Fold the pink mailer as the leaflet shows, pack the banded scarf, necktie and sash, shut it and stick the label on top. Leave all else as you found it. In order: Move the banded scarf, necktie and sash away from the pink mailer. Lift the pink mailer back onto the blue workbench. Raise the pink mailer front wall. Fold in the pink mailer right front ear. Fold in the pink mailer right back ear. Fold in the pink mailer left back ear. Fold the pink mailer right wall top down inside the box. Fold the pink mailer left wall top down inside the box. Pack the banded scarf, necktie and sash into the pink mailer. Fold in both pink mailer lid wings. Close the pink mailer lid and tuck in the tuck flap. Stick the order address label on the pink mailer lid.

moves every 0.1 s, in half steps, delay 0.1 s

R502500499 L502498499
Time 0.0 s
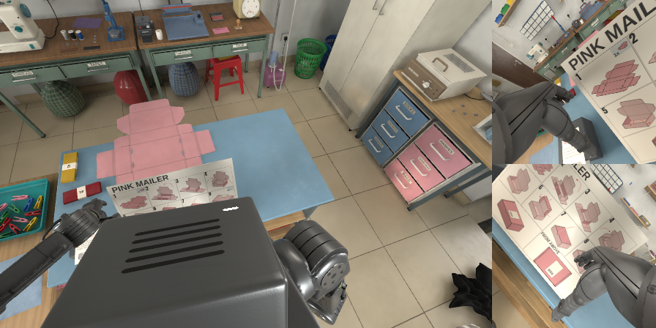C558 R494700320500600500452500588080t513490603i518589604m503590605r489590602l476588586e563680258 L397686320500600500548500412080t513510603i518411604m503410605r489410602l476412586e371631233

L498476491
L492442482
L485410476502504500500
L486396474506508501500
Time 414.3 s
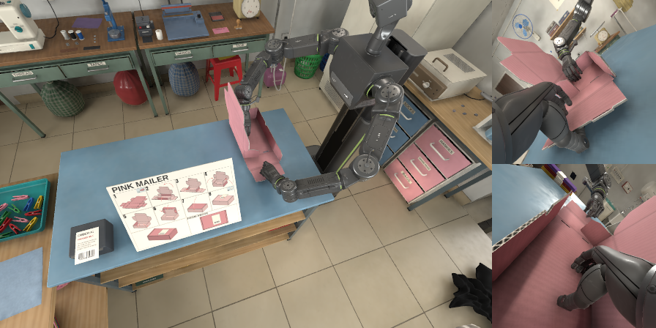C558 R517734455497600499513499401052t513506604i518570605m504571605r490573602l477574592e552672537 L540734390479589540541545421025t514487590i513435591m505463562r492466556l482468550e624681365

L493470511495506497500
Rt499502501i501507501 L492468515493504496500
L489470518491500496500t500500499
L488472522491500494500
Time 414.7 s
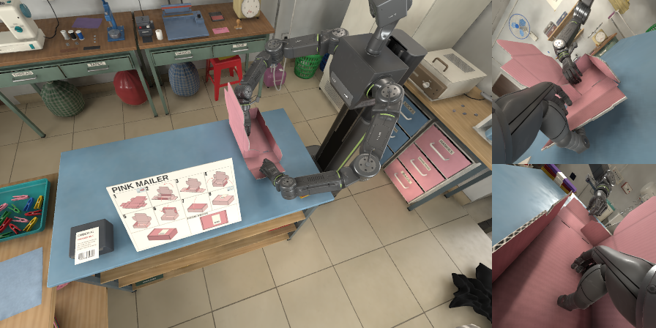C558 R517734455497600498513499401052t513506604i517570606m503572605r490573602l477574592e552672537 L539730391481591538540542419026t515487591i513435591m505463562r492466556l482468550e623679364

Rt499502500i501508500 L487474526489500493500
Rt500506500i500502500m500499500 L487478528491500494500t500499500
Rt501516498i500495499m500495499 L491486520493500496500t501499500
Rt502527496i500489499m500492499
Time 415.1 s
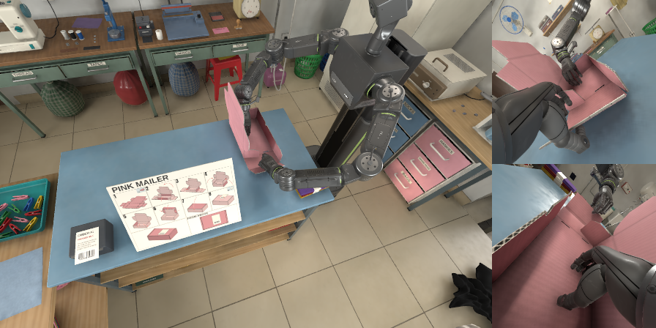C558 R517733455497600498513499401053t513506605i517570606m504574606r490573602l477574592e552672537 L538725395484593532541536416026t515488590i513435591m505463562r492466556l482468550e623675363

Rt502527496i500489499m500492499
Rt501519498i500492500m500496500
Rt501505499i500496500m500501500
Rt499486502i501500501m500501501r500494500l500495500 L497500503
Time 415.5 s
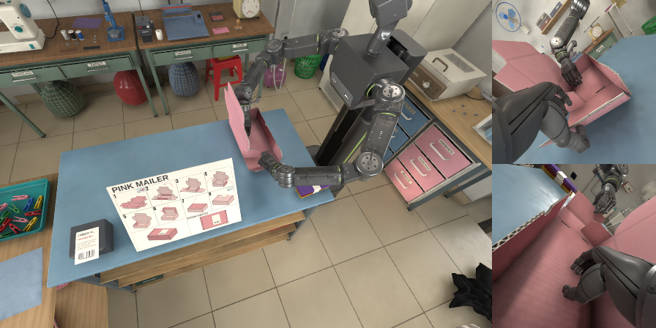C558 R517734454497600499514499401027t514526602i517567604m503566604r490573602l477574592e552672536 L538724396485594531542535416026t516487590i513435591m505463562r492466556l482468550e622675363

Rt499477502i501506501m500508501r500500501l500501500
Rt499475502i501507502m500509502r500501500l500502500 Lt500499499
R501534511t499472501i501508502m500510501
Rt499472500i501508501m500509501
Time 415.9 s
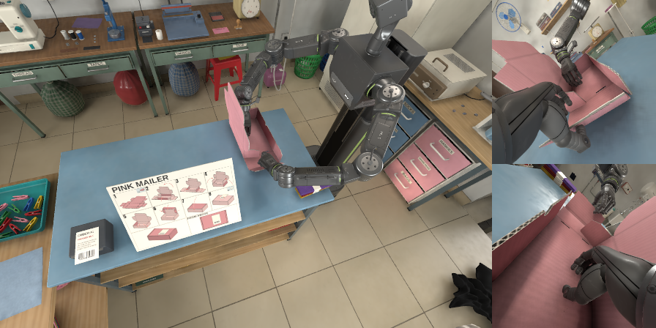C558 R517734454497600498513499401034t514521603i517567604m504568605r489571602l477574592e552672536 L537724396485594531542535416026t516487590i513435591m505463562r492466556l482468550e622675363

Rt499475499i501509501
Rt499479498i501510501 Lt499501500i500498500
Rt500494499i501510501 L494496507t499507504i499492504
R500536506t500510501i501510500 L492490508497502497500t499510506i499492505
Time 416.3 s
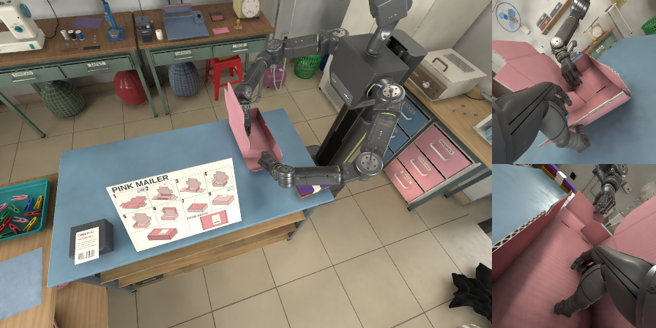C558 R517734454497600498513498401066t512494603i517570605m504576605r489572602l477574592e552672537 L537724396485594531542535416026t516487590i513434591m505463562r492466556l482468550e622675363

Rt500514501m499499500 L495496497499502498500t500510506i500494504
Rt500511501m499498500 L503508478500500500500t499507504
Rt500511500m499496500 L509518463
Rt500511500m500494500 L512520453502500500500t499501501e509502498
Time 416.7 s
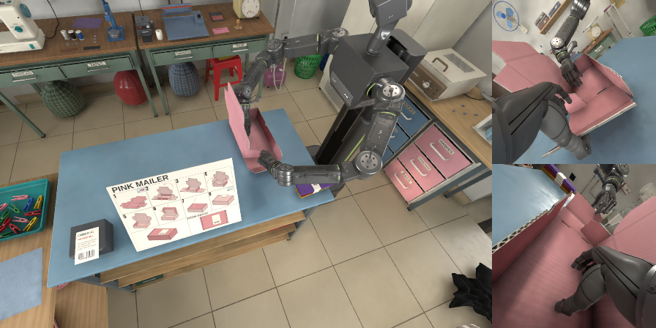C558 R517734455497600498513498401064t512499604i517573605m503578605r489572602l477574592e552672537 L537723396486594530541534415042t515499597i513426596m505463562r492466556l482468550e622674363

Rt500512500m500493500 L513518450t499499500e509496498
Rt500511500 L513514450500500500500t499497499
Rt501511501m500494501 L507486463500490500500t499496499
Rt501512501 L497450481500478498500
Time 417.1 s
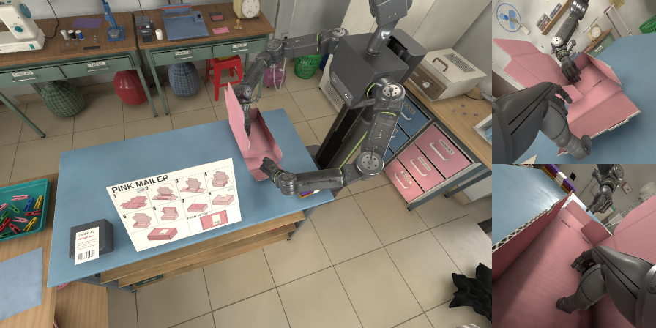C558 R517734455497600498513499401058t512503604i518572605m503574605r489572602l477574592e552672537 L540726388485594531541535416042t513499597i513426597m505463562r492466556l482468550e623675363

L490430500499468498500t500498499
Rt501513500m500496501 L487434509499462498500t500499499
Rt501514500 L487458517498462500500
L486478521500462500500
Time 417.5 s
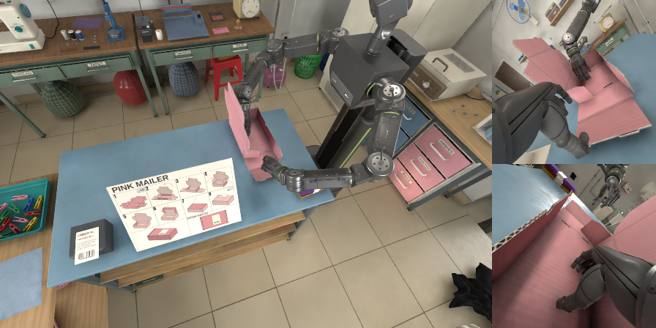C558 R517734455497600498513499401057t512503605i518572605m503573605r489572602l477574592e552672537 L539717387481594527554533423039t513496596i513426597m505463562r492466556l482468550e629670358

Rt501515500 L487494528500462500500
Rt501515499 L485498533500462498500
Rm500495500 L486500540500462498500e504470493
Rt501515499 L485502542500462500500e495462495
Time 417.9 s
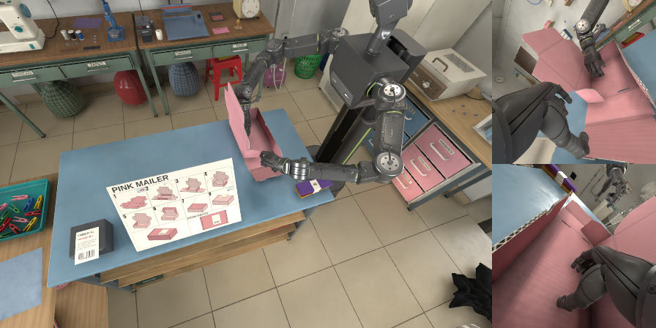C558 R517734455497600499513499401053t512506604i518572605m503573605r489572602l477574592e552672537 L537714392476595521573532439039t513496596i513426597m505463562r492466556l482468550e634665356

L485510544500462500500
L486522546500464500500
Rt501511500m501496501 L487534544500466498500
L486546540500466498500
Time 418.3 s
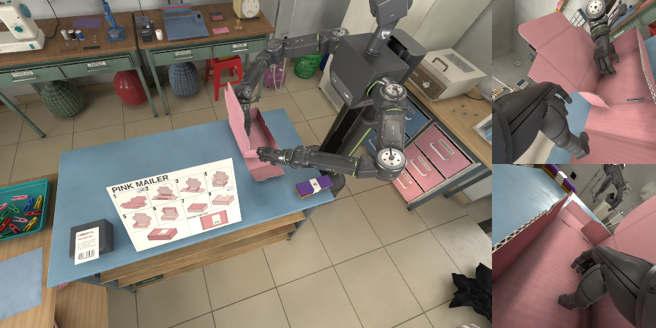C558 R517734455497600499513499401051t512508604i518572605m503571605r489572602l477574592e552671537 L535716399472595514584532457039t513496596i513426597m505463562r492466556l482468550e631660356

Rt502510500i501508501m501497501 L486558530500464500500
L487566519500460502500
R504536501t501509499 L492556525501468504500
Rt501505500m500498500 L499536539500480506500
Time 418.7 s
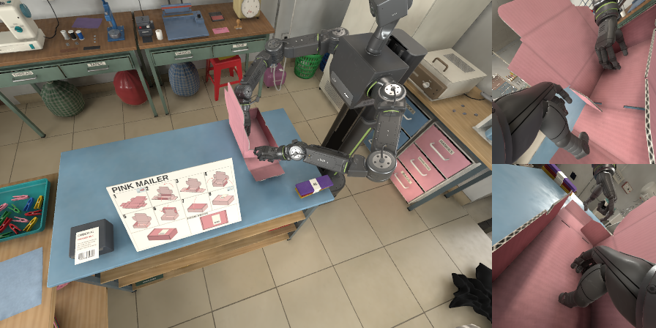C558 R517733455497600498513499401047t513512605i518572606m504571606r489572602l477574592e552672537 L533725405470595509592531475039t513496596i513426597m505463562r492466556l482468550e629673359

Rt501504500i500508499 L499518555502488509500
Rt501501500 L495508561502488509500
Rt501500500m500500499 L483508562501484511500
Rt501498501 L471506559501480513500
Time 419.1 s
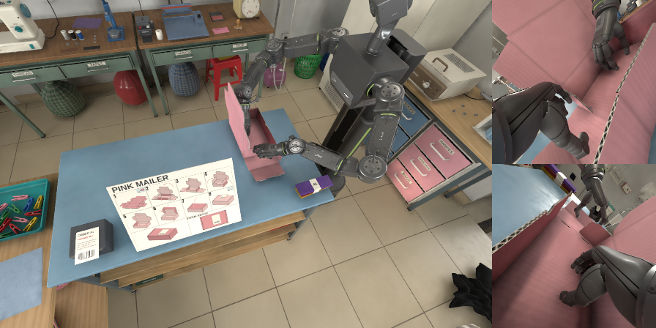C558 R517733455497600498513499401045t513513604i518571606m503569606r489572602l477574592e552672537 L533728414465593507592536483039t513496596i513426597m505463562r492466556l482468550e628682364

Rt501498501i501509499m500502500 L460506554501476513500
Rt501497501m500502500 L453506548501476513500
Rt501495500m500502500 L444508535501476513500
Rt501494500 L440508526501476513500
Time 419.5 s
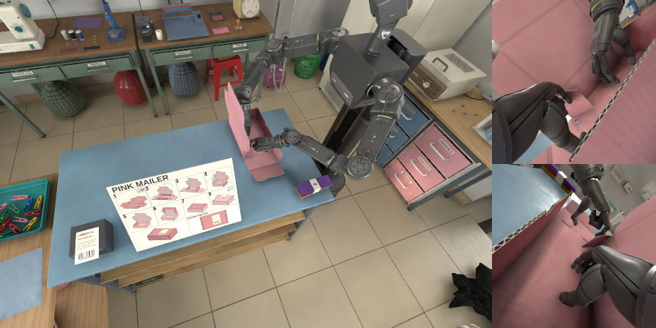C558 R517734455497600499513500401046t512512604i517571605m504570605r489572602l477574592e552671536 L528729422459591503591542494038t513496596i513426597m505463562r492466556l482468550e623690370

Rt501494500m500502500 L451508516500482510500
Rt501493501i501510500
Rt501492501i501511500m500503501 L502502499498502500500e500494494
Rt501491501 L529500491500512494500e518478469
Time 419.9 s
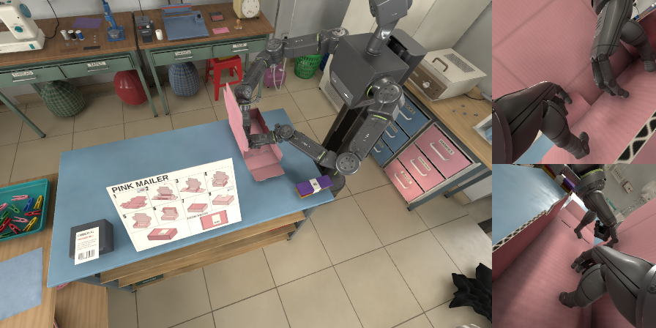C558 R517734455497600499513500401046t513512604i518571605m504571605r489572602l477574592e552671536 L520729426453588498588547504038t513496596i513427597m505463562r492466556l482468550e618696378

Rt501490500 L544498480500518490500e531466452
Rt501489500m499502501 L551498469501522488500i500499500
Rt501488500i501512500 L547498460500522485500
Rt501487499 L543498453500524485500
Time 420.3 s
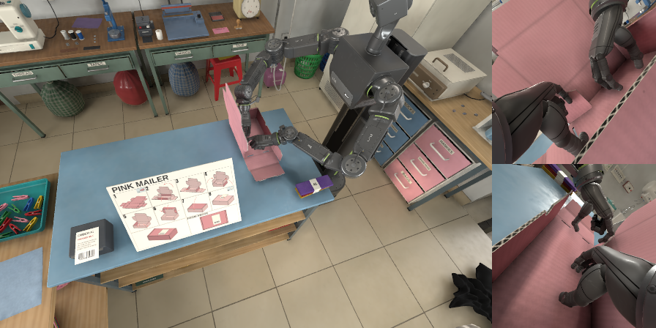C558 R517733455497600499513500401047t513512605i518570605m504571605r489572602l477574592e552671536 L526729424456590502590544497038t513496596i513426597m505463562r492466556l482468550e622692372

Rt502486499i501513499 L530498454499520487500
Rt501488499m500503500 L520500462500518490500
Ri501513499 L510500468500512492500
R501534502t500498500 L506500468500508494500
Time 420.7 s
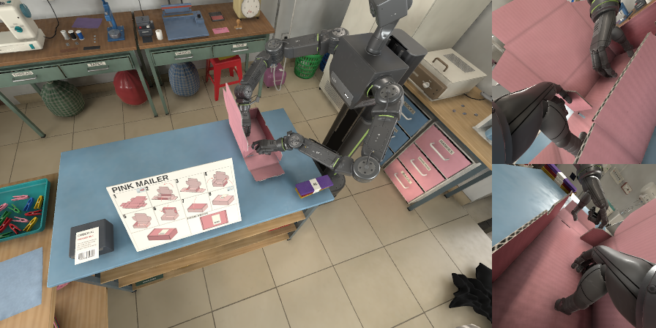C558 R517734455497600498513498401059t514500604i517572605m503573605r489572602l477574592e552672537 L533728416464593506592537484039t513496596i513426597m505463562r492466556l482468550e628683363

Rt500499500 L503500470499506496500
Rt499501500 L501500469499504496500
Rt499502500 L498480467499504496500
Rt499503500m500501501 L495450462500502494500
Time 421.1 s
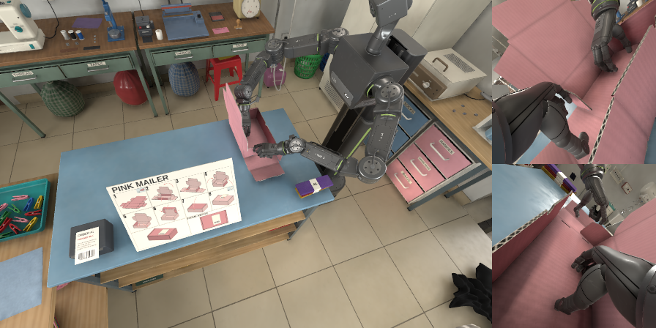C558 R517734455497600498513499401059t514500604i517572605m503573605r489572602l477574592e552672537 L534728412466594507592535481039t513496596i513425597m505463562r492466556l482468550e630680362

Rt499504501i502512500 L505428472499500489500
Rt498505501m500500502 L523424491498498483500
Rt498506501 L549444516496498474500e501448486
Rt498507500m499499501 L572468534494498466500e500458490
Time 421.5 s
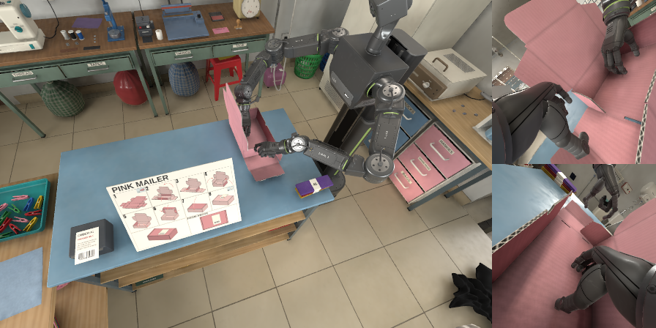C558 R517734455497600498513498401059t514502605i518573606m504574605r489572602l477574592e552672537 L536716408472596506594528481039t513496596i513425597m505463562r492466556l482468550e631669358

Rm499498501 L585488546494496459500e493470496
Rt497508500 L591498549492496457500e488478499
Rt498508500i502511499 L571502538494496467500
Rt498509500m500497501
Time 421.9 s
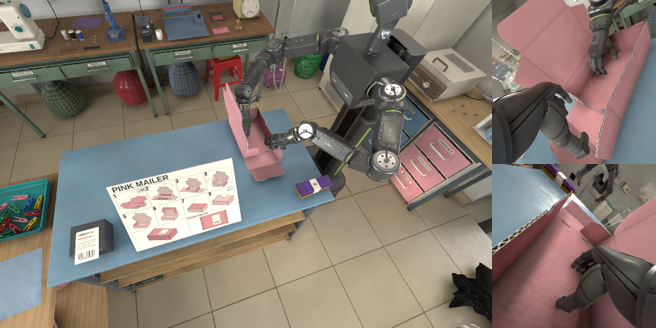C558 R517734455497600498513498401058t513503604i517573606m503574606r489572602l477574592e552672537 L549713414491600502598509482039t513496596i513425597m505463562r492466556l482468550e630665357

Rt498510500i502510499m500496500 L513502507498500491500
hold
Rt498510500
Rt498511500 L497504497t500499499i500502499
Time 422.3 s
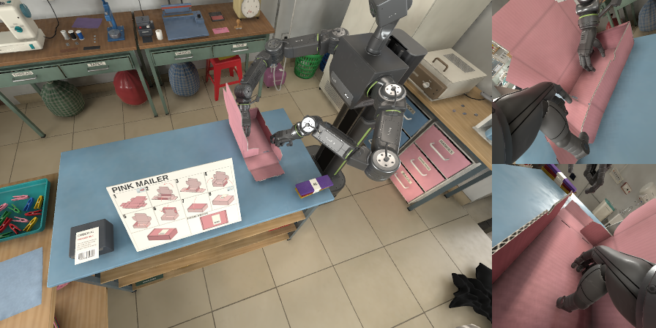C558 R517734455497600498513498401057t513504604i518573606m503574605r489572602l477574592e552672537 L555713417499600500598501483039t513496596i513425597m505463562r492466556l482468550e629664357

Ri502510499m500495500 L495520495500500498500t500495495i500506495
Rt498511500 L492544490501502496500t500495495
L492564490t500496496i500504496
Rt498512500 L494572492t500495499i500504499
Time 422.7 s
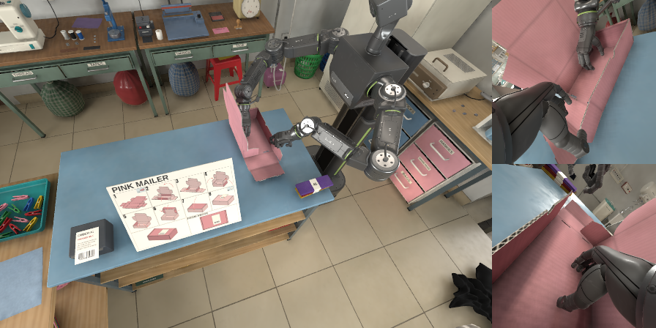C558 R517734455497600498513499401056t512505604i518573605m503574605r489572602l477574592e552672537 L555717416501600500598499482031t513491591i513431592m505463562r492466556l482468550e629666358

Rm499494500 L484560490500510500500t500495499i500504499
Rt499512499i502509499 L466538481500520498500t500499500i500501500
Rt499512499 L449516481500532498500t500497500i500503500
Rt499512499 L444504486499538496500t501500500i500500501
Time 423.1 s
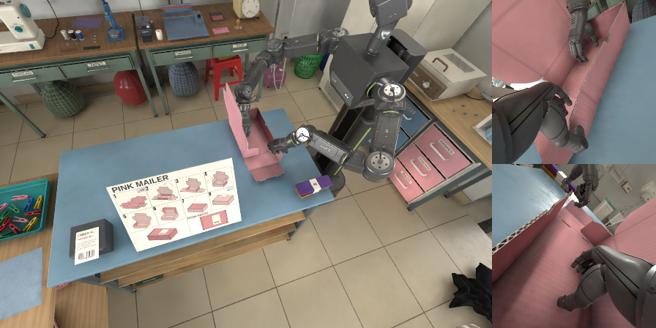C558 R517734455497600499513499401054t512505604i518573605m503572605r489572602l477574592e552672537 L553726415501600500597499477025t513487590i513435591m505463562r492466556l482468550e628669358

Rt499512500m500496501 L445502499499542496500
L446500509499544496500i500499500
L448500520499544498500t499499500e444490527
Ri502508500m501496501 L450500527497544497500
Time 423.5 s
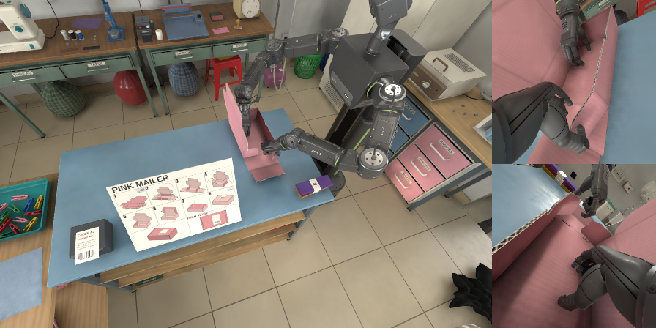C558 R517734455497600499513500401053t512506604i518573605m503571605r489572602l477574592e552671537 L544726414504600499589496454026t514487591i513435592m505463562r492466556l482468550e621667361

Rt500512500m501497501 L456500536497544497500
L463502542497544495500
L469502550497528495500t499499500
Ri501508500 L472502555497504495500t499499499
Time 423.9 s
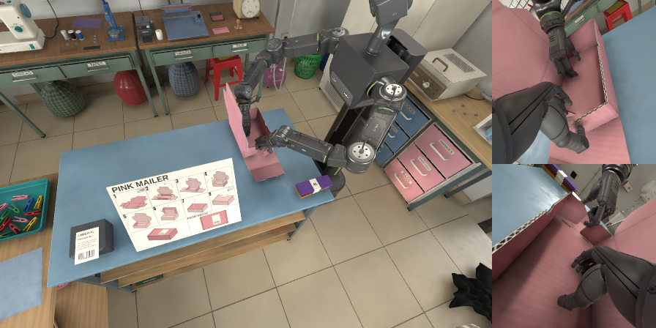C558 R517734455497600499513500401053t512507605i518573605m503571605r489572602l477574592e552671537 L536726420506600496574493433025t514487591i513435591m505463562r492466555l482468550e611667367

L481504559495480495500
L493504562495466495500
Rm500498501 L508506560495460495500e474490520
Ri500507500 L521506555495460495500
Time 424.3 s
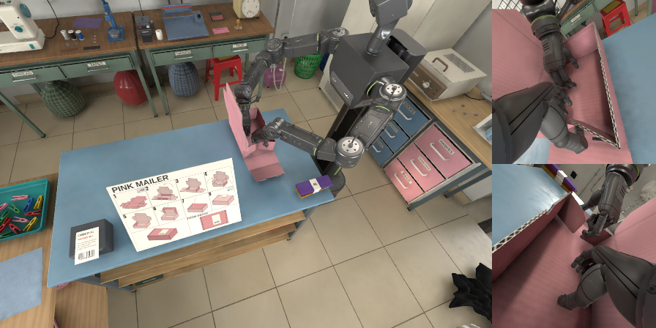C558 R517734455497600499513500401053t512507605i518573605m504571605r489572602l477574592e552671537 L533726430509599494576489436025t513487590i513435591m505463562r492466555l482468550e604667373

Ri500507501 L521504538497468497500
L514502520t501500500
Rt500511499m500498501 L497502497502500500500t502500500
Ri500506500 L483500479501516502500
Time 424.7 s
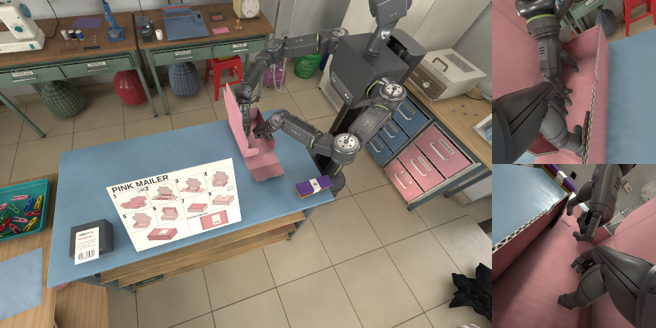C558 R517733455497600499513499401051t512508605i518573606m503572605r489572602l477574592e552671537 L537727438512599493587486453024t512486590i513435591m505463562r492466555l482468550e602666375

Rt500509499 L476500463503526503500
Rt501507499 L476498455503530505500t502501501
Rt501506500 L485500451505532505500
Rt501505500 L494500449505530505500t500501501
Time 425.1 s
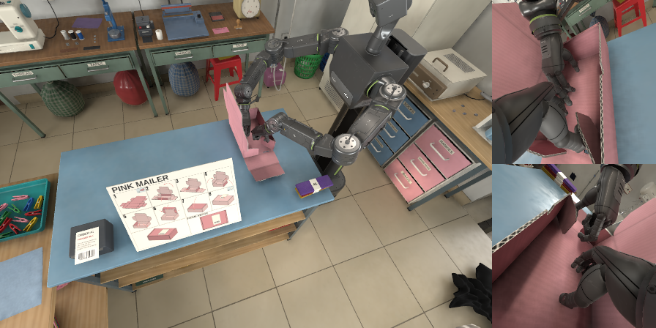C558 R517733455497600498513499401049t512510604i518573606m503572606r489572602l477574592e552672537 L534726433510599493581488442024t514486590i513435591m505463562r492466555l482468550e603666374

Rt501504500 L503502455503526503500t499500500
Rt501503500i500506499m501499500 L504500466501520502500
Rt501502500 L506502475502514500500
Rt501502500 L507502479502512500500
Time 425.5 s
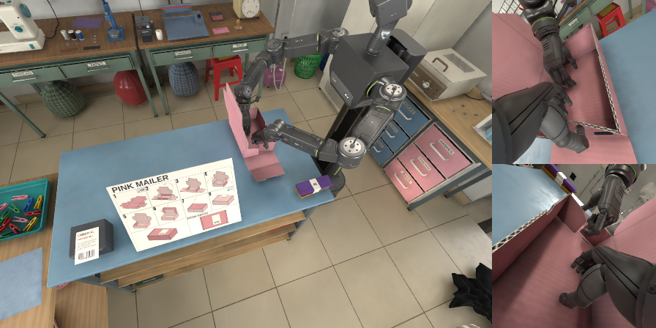C558 R517734455497600498513499401048t512510604i518572605m503571605r489572602l477574592e552672537 L534726425506600494570491429025t514487591i513435591m505463562r492466555l482468550e607666371

Rt502501501 L507502481502504500500
Rm501501501 L507502481502496500500
Rt502500501i499506500 L505502481502488500500
L505500481502486500500
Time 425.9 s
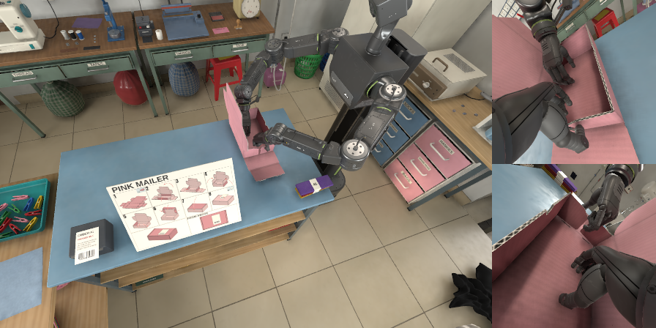C558 R517734455497600499513499401049t512510604i518572605m503570605r489572602l477574592e552671536 L535726423506600495568492427025t514487591i513435591m505463562r492466555l482468550e609667369

Rt502499501m501502501 L505472481502488500500
L504434484501492502500e515464481
Rt502498500i499507500 L504422468507502506500
Rt502497500m500503501 L506442444514516512500
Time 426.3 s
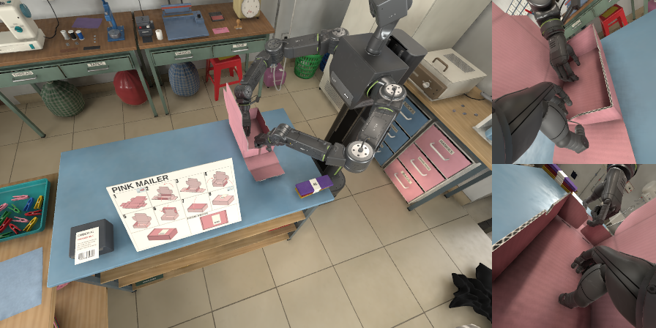C558 R517734455497600500514500401048t512510605i518571605m503570605r489572602l477574592e552671536 L536722419505600496573494432025t514487591i513435591m505463562r492466555l482468550e612664366

Rm500504501 L507472421519524515500
Rt502496500 L508492409522530518500
L509502407522530518500
Rt503495500m501505501 L507506407522530518500
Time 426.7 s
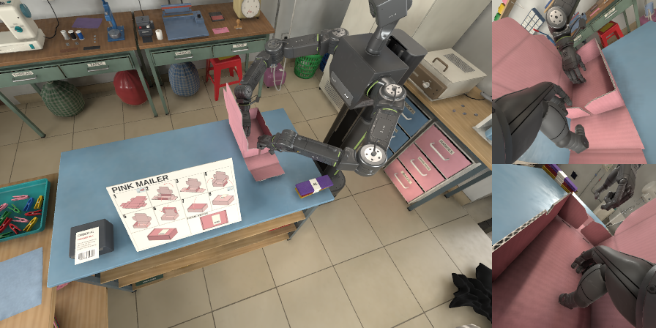C558 R517734455497600499514500401049t512509604i518571605m503570605r489572602l477574592e552671536 L537714407496600507563508423025t514487591i513435591m505463562r492466555l482468550e622665360

L508520409524528518500
Rt503494500 L508538411528526519500
Rt503494501i499508501m500506501 L510564412531522518500
Rt503493501 L509582416532518518500
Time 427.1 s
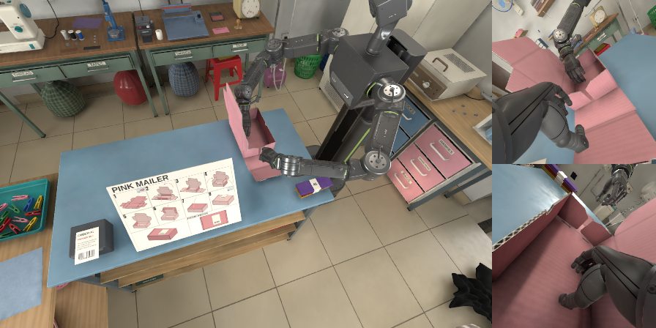C558 R517734455497600499514499401049t512509604i518571605m504570605r489572602l477574592e552672537 L539717392488596524548527416025t514487591i513435591m505463562r492466555l482468550e625673361

Rm500506501 L507572438525512515500
Rt504493500 L502544466
Ri499510500
Ri499511499m500501500
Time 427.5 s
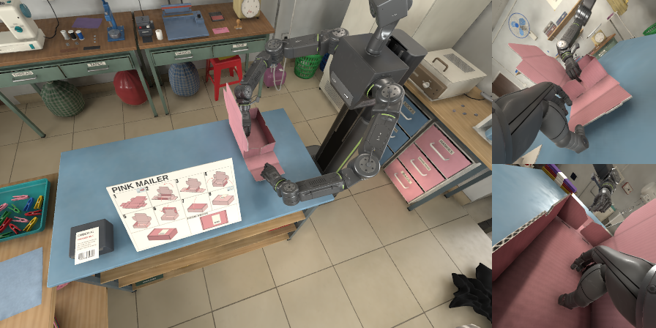C558 R517733454497600498514499401052t512508605i517570606m504575606r489572602l477574592e552672537 L540727382482591538539542418025t514487591i513435591m505463562r492466555l482468550e622679365

R501536504506500501500t504494500
R501536504i500511499m500499500
Rm500498500
Rt502496499i500512499m500497500
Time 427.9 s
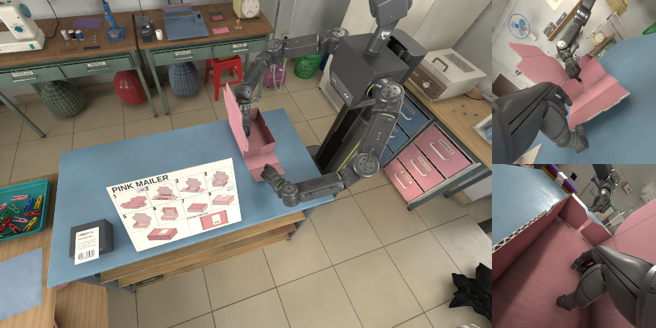C558 R517733455497600499514499401055t513505605i517570606m503575605r489572602l477574592e552672537 L540727382482591538539542418025t514487591i513435591m505463562r492466555l482468550e622680365

Rt502497499 L498502501
Rm500496500 L498508501e498496500
Ri501512499 L497524503502498500500e495506505
Rt502498500i501513499m500495500 L494536507503498503500e491514512
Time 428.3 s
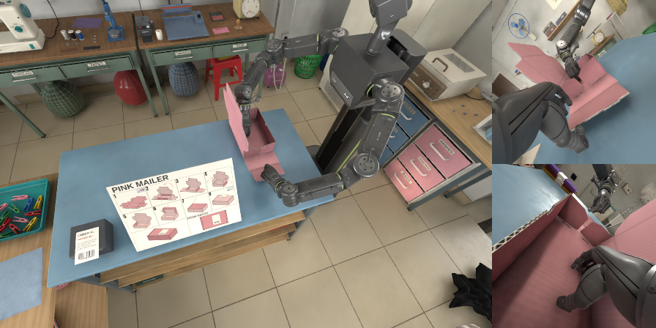C558 R517734455497600498514499401056t513505604i517571605m503576605r489572602l477574592e552672537 L540728382482591538539541418025t514487591i513435591m505463562r492466555l482468550e622679365

Rm500494500 L491540520
Rt501499501m500493500 L488530532
L485518544502500500500
Ri501513499m500494500 L487504544
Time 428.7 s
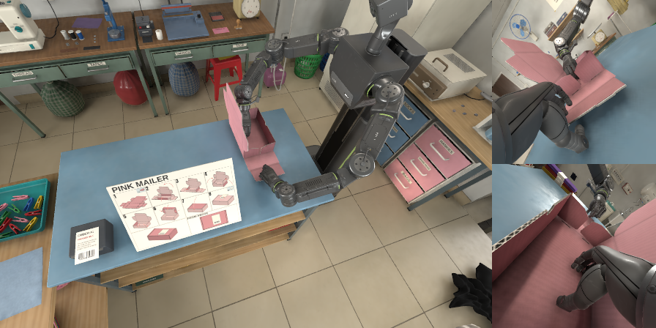C558 R517734455497600499514499401054t514505604i517571605m504572605r489572602l477574592e552671537 L538734387481590539539544419025t514487591i513435591m505463562r492466555l482468550e620683368

L494482540
Rt500499500 L500464533
Ri501513499 L501452527498498500500
Rt499499500m500498500 L498448526497500497500
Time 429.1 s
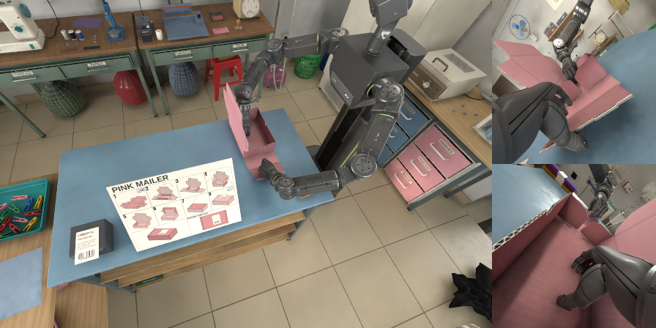C558 R517734455497600499514500401052t514506604i518571605m504570605r489572602l477574592e552671536 L538730393481590539539544419025t513487591i513435591m505463562r492466555l482468550e622682366

Rm500499501 L494448525497500497500e506468483
Rt499500501i501514500 L490448524495500497500
Rm500500501 L488452530493500496500
L487454534491500496500
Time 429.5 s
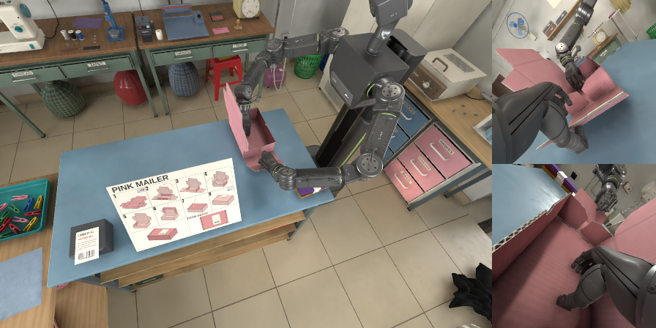C558 R517733455497600499514499401052t514506605i518572606m504570605r489572602l477574592e552671537 L537721397482591536540541418025t513487591i513435591m505463562r492466555l482468550e624677363

L484456537491500494500
Rt498499500 L484458537491500494500
Ri501513498 L482460541491500494500
Rm499500500 L483466545493500496500t500500499
